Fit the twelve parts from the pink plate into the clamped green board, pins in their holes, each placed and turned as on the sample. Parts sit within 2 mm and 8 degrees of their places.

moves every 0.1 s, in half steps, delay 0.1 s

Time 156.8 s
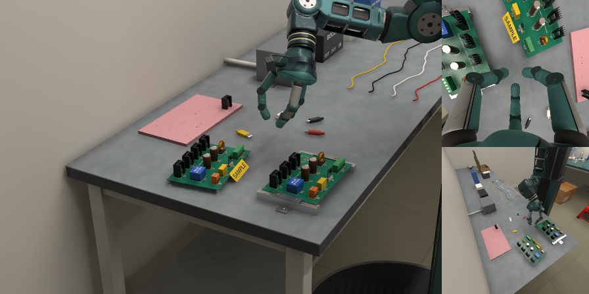C528 R524668601462592487480505598028t500478653i520512653m481511652e607623620

R418500612513522504500
R425500617514518490500
R434500622512516480500
R447500629507516469500
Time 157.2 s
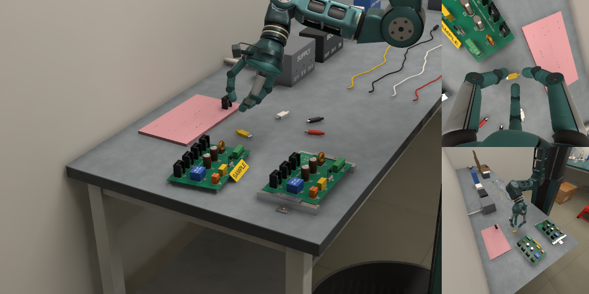C528 R506668625456590501496497600028t500478653i520512653m481511652e593624621

R461504629505514462500
R482512617497510459500
R497520597493508458500
R507528566492504464500
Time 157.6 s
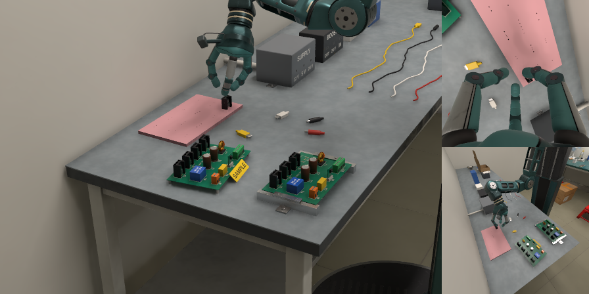C528 R499670652480598505504495600028t500478653i520512653m481511652e568620634

R510532534492502474500
R508530512494502487500
R504522503
R500512498
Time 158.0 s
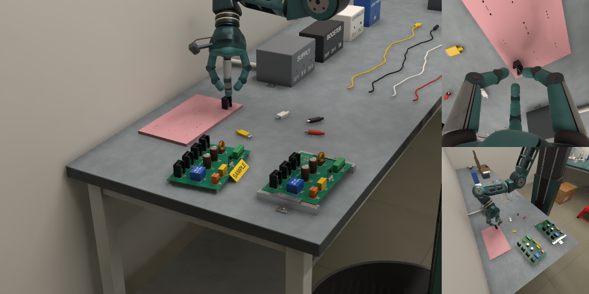C528 R501676661500600500506500600028t500478653i520512653m481511652e557615643

R500506498
hold
hold
hold
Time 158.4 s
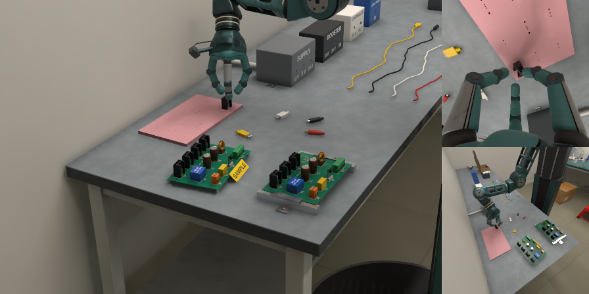C528 R501678661500600500506500600028t500478653i520512653m481511652e557615643

Rt500503500i504502500m502499500
hold
Rt500502500i504503500
Ri505503500
hold
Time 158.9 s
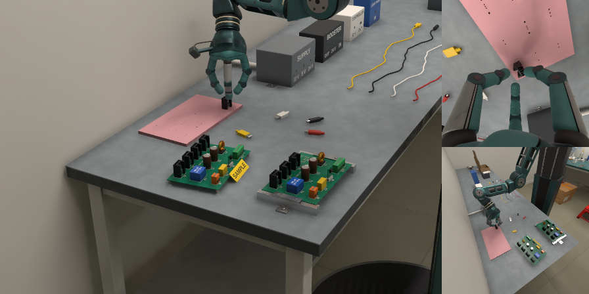C528 R501678661500600500506500600028t500480653i523513653m482510652e557615643

hold
hold
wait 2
R500504500
R500508500
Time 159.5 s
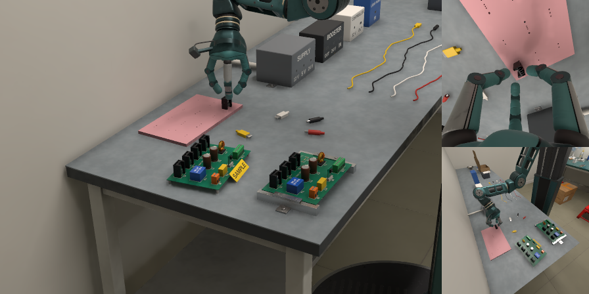C528 R501678661500600500506500600031t500480653i527516653m483510652e557615643

R500516500
R500520500
R502520500
R500514500
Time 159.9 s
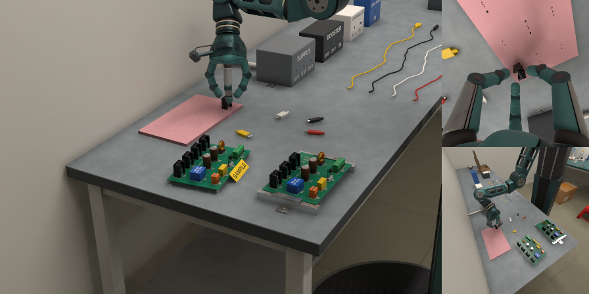C528 R501681661500600500506500600031t500480653i527516653m483510652e557615643

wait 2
R500500500
hold
Rt500505501i496498501m504498501
hold
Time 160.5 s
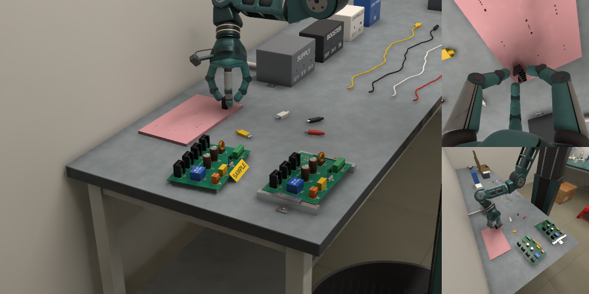C528 R501683661500600500506500600031t500480653i527516653m483510652e557614643

Rt500506500i496498501
Rt500504499i494497499m505497499
Ri495497499
hold
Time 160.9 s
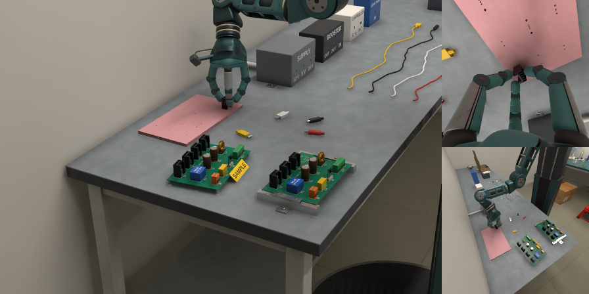C528 R501683661500600500506500600020t500486653i523513653m487508653e557614643

Ri496498499
Rt500502499i494497498m502499499
Ri493496498m503498499
Rt500503500
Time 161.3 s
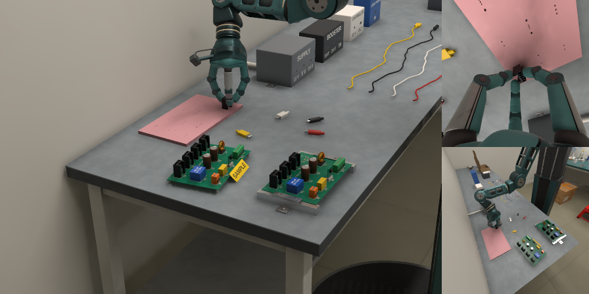C528 R501683661500600500506500600016t500487653i520512653m489507653e557614643

Rt500503499i493496497m504498498
Ri492496497
Rm504498498
R500498500
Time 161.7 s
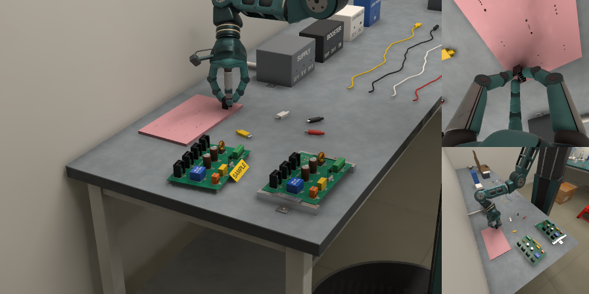C528 R501683661500600500506500600014t500488653i520511653m490506652e557614643

R500488500
R500476498502500500500
R499456492505500507500
R496444479507500517500
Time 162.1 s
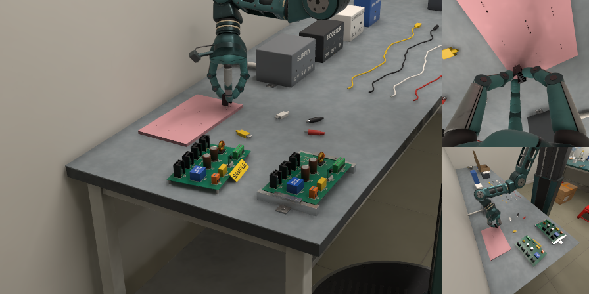C528 R501679661499600501506499600014t500488653i520511653m490506652e557615643

R498452441508500534500
R505466401510498548500
R524482374506498550500
R540492365497496542500
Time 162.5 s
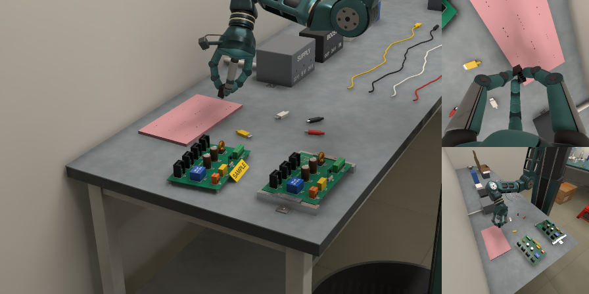C528 R500670646473596507506494600014t500488652i520511653m490506652e572622632

R554500365488496532500
R563502371482496521500
R570502376479494502500
R574500379480494486500
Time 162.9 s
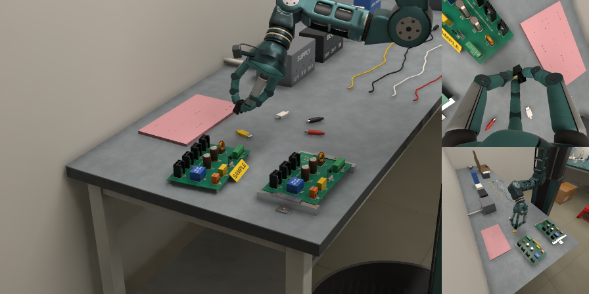C528 R512669618455589498504504600014t500488652i520511653m490506652e599624619

R575498383487494467500
R580498388496496451500
R582502403508498444500
R579508420515498450500
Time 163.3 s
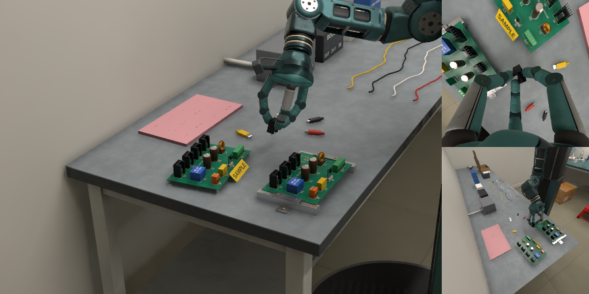C528 R529669594479597492503509600014t500488652i520511653m490506652e607623623

R560522449512498466500
R537536476507500483500
R517536493
R506528499500500498500
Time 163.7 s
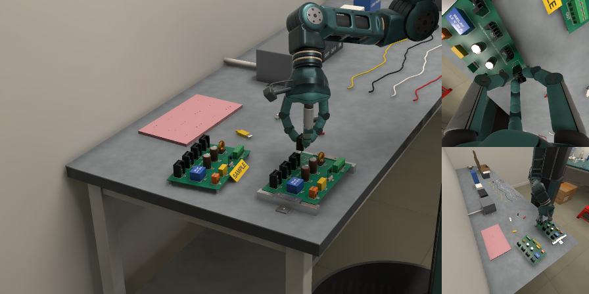C528 R541675585500600500504500600014t500488652i520511653m490506652e602623626

R500516500
R498508500
hold
hold
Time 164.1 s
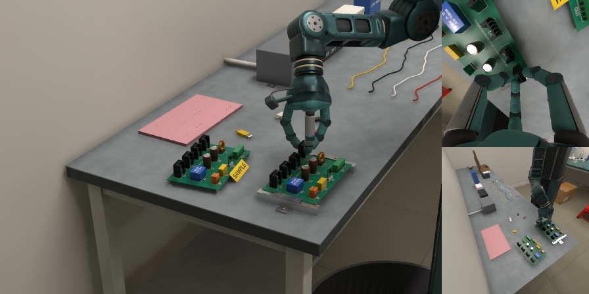C528 R541678585500600500503500600014t500488652i520511653m490506652e603623627

hold
R500500500
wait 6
R498500500
R498502500
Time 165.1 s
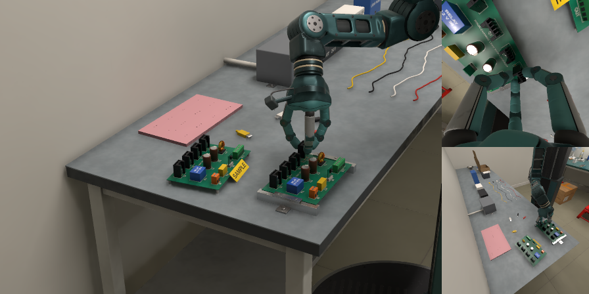C528 R541678584500600500503500600014t500488652i520511653m490506652e603623627

R500504500
R500506500500502500500
R500506500
R500506500
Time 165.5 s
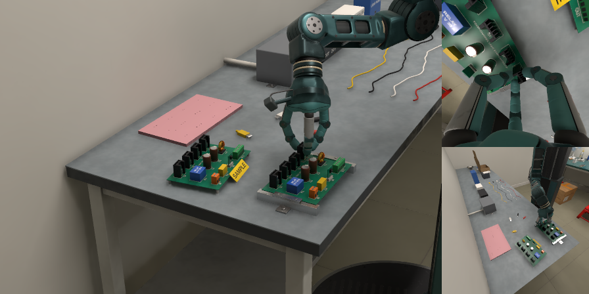C528 R541679584500600500504500600014t500488652i520511653m490506652e603623626

R500506500
R502506500
R502506500
R502506500
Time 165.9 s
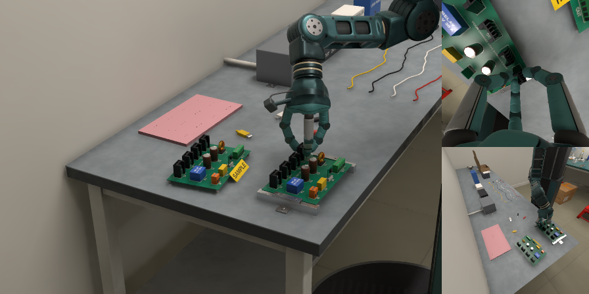C528 R541679584500600500504500600014t500489652i520512653m491505652e603623627

hold
R500500500
hold
R500500500
hold
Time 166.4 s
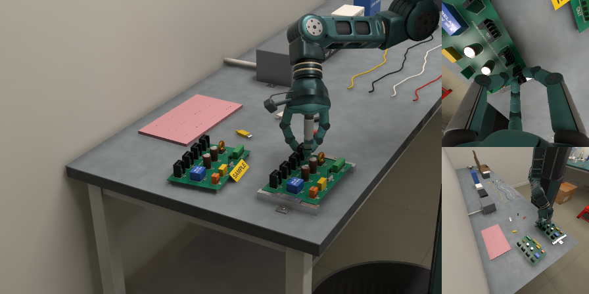C528 R541679584500600500504500600013t500489652i520512653m491505652e603623627

hold
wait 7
R502498500502500500500
R502496500502500502500
hold
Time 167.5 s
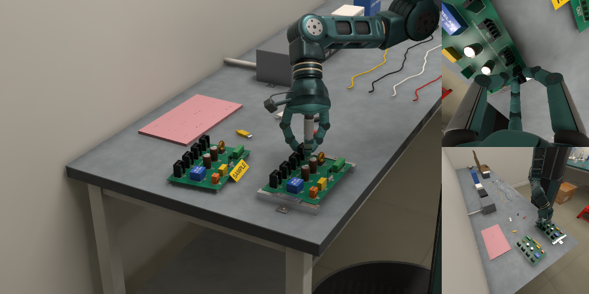C528 R541679585500600501504500600013t500489652i520512653m491505652e603623627

R500500500
R500504500
R500508500
R500508500
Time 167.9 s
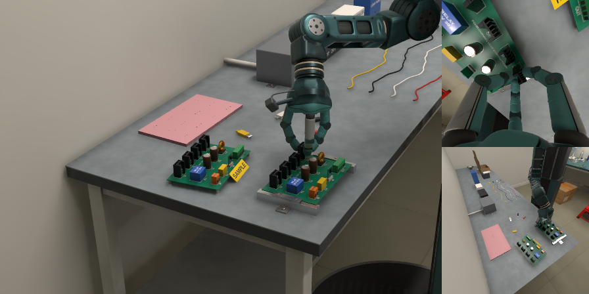C528 R541679585499600501504499600013t500489652i520512653m491505652e603623627

R500506500
R500504500
hold
hold
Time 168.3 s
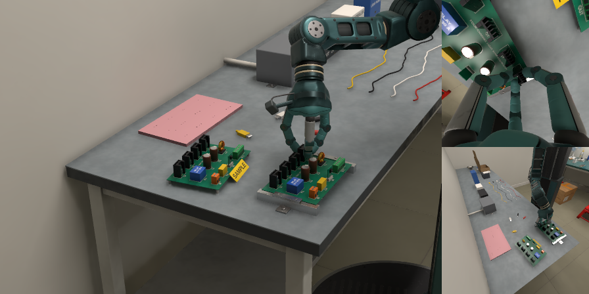C528 R541681584499600501504499600013t500489652i520512653m491505652e603623627

Rt500495499i505503500m496502500
Ri504502500
Ri504502499
Rt500496501i503502500m496502500
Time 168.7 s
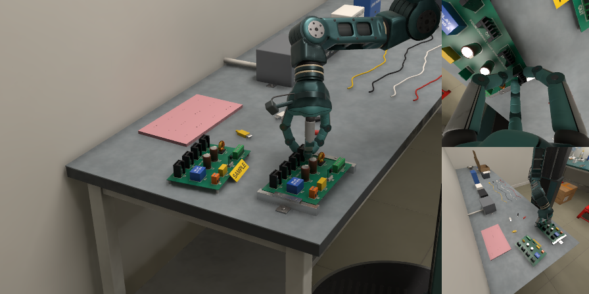C528 R541681585499600501504499600019t500486651i523513653m489507652e603623627

Ri501501500
hold
Rm499501501
hold
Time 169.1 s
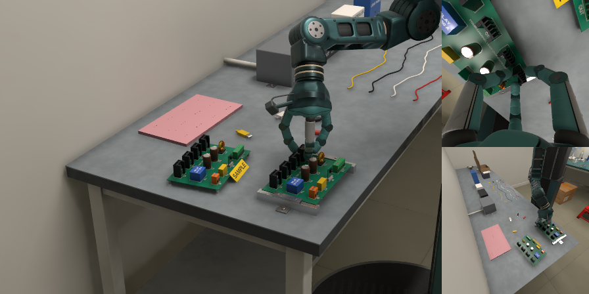C528 R541681585499600501504499600026t500482652i525514653m485509652e603623627

hold
R500494500
R500484500
R500466500i501500500
R501450494
R510438475500502502500
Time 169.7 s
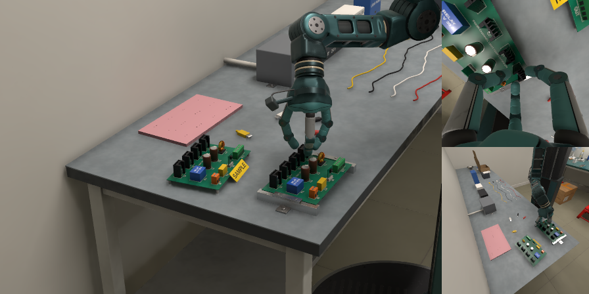C528 R541677585499600501504499600026t500482652i525514653m485509653e603623627

R520432455499502506500
R529430440495502507500
R532430432491504507500
R531440436487504504500
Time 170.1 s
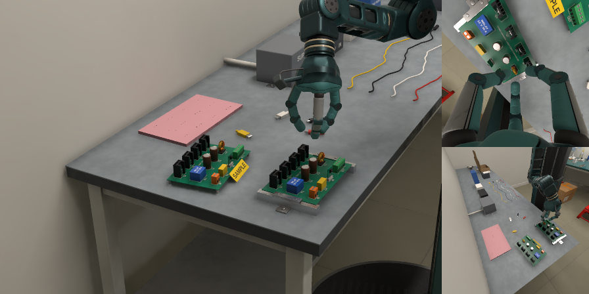C528 R544663576495600499506501600027t500482652i525515653m485509653e602623629

R530452446487502504500
R523466459489502502500
R518476469490502500500
R512486480
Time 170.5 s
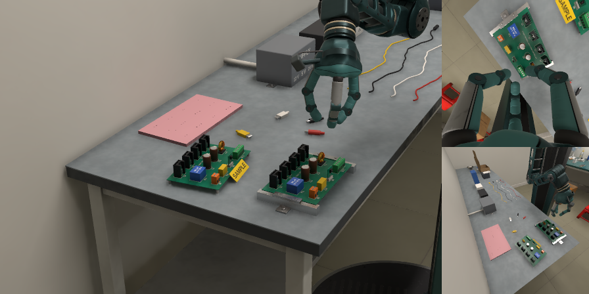C528 R550652564492599491508509599027t500482652i525515653m485509653e599623630

R508492487496500499500
hold
R503500496498500500500
hold
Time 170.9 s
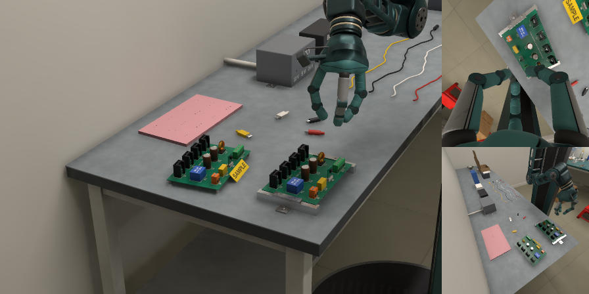C528 R552650561492599488508513599027t500482652i525515653m485509653e598624630

R500500500
hold
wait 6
Rt500492501i497499500m493504500
Rt500486501i502501500m488507500
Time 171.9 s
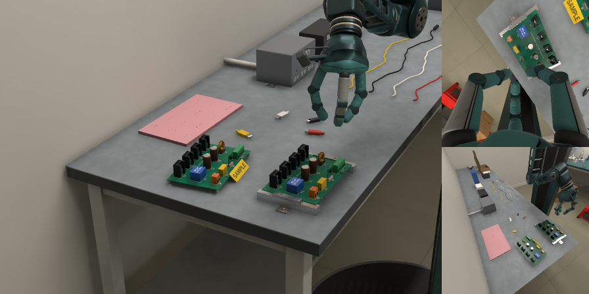C528 R552650561492599487508513599027t500482652i525515653m484509653e598623630

Rt500482500i507504500m484509500
Rt500482500i513507500m483510500
Rt500482500i516509500m483510500
Rt500482500i516509500m483510500
